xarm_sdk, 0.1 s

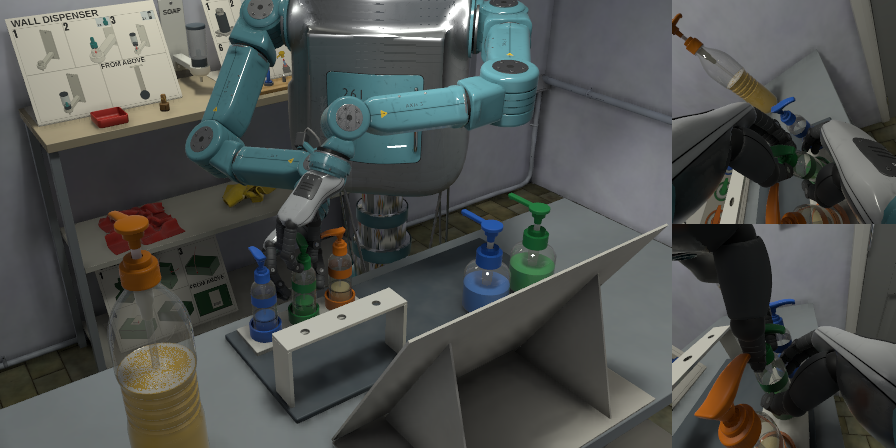R 598 -42 77, 64 45 -62, 54 -84 -4, 41, tips 17 17 124, 23 73 126, 5 73 125. L 601 -39 133, 0 0 -100, -93 37 0, 12, tips 4 -32 123, 24 -56 124, 6 -63 126. Base. Camera 1510 220 707, -86 -19 -48, -21 98 -2
right.set_servo_cartesian([598.3, -42.4, 76.8, -175.9, -51.6, 29.7])
right.set_gripper_position(365)
right.move_thumb(16.9, 17.1, 124.5)
right.move_index(23.4, 73.1, 125.5)
right.move_middle(5.4, 73.4, 124.5)
left.set_servo_cartesian([601.2, -38.6, 132.8, -179.8, -0.2, -111.9])
left.set_gripper_position(107)
left.move_thumb(4.4, -32.4, 122.8)
left.move_index(23.6, -56.3, 124.3)
left.move_middle(6.3, -62.7, 126.0)
base.move(0.0, 0.0, 0.0)

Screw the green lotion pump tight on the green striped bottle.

right.set_servo_cartesian([598.0, -42.8, 77.6, -176.0, -51.7, 29.8])
right.set_gripper_position(487)
right.move_thumb(15.8, 10.6, 123.8)
right.move_index(23.5, 80.4, 125.4)
right.move_middle(5.9, 80.6, 124.5)
left.set_servo_cartesian([601.6, -37.8, 134.4, -179.9, -0.1, -109.7])
left.set_gripper_position(109)
left.move_thumb(10.2, -31.3, 123.9)
left.move_index(24.6, -59.4, 125.3)
left.move_middle(5.7, -62.2, 125.9)
base.move(0.0, -0.1, 0.0)
